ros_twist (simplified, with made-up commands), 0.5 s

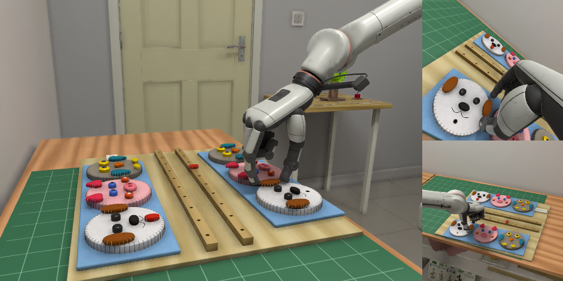R 572 -138 54, 4 0 -100, 100 4 4, 31, tips 21 30 177, 22 103 178, 9 61 104, -14 57 92, -31 56 82. Base. Camera 909 497 321, -30 -92 -26, -95 31 1

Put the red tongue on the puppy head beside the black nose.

twist: {linear: {x: 0.008, y: -0.011, z: 0.027}, angular: {x: 0.00, y: 0.00, z: -0.01}}
gripper: {position: 0.024}
thumb: {thumb_x: 0.000, thumb_y: 0.010, thumb_z: 0.000}
index: {index_x: 0.000, index_y: -0.007, index_z: 0.000}
middle: {middle_x: 0.000, middle_y: 0.000, middle_z: 0.002}
ring: {ring_x: 0.000, ring_y: 0.000, ring_z: 0.002}
little: {little_x: 0.000, little_y: 0.000, little_z: 0.000}
cmd_vel: {linear: {x: 0.000, y: 0.000}, angular: {z: 0.000}}
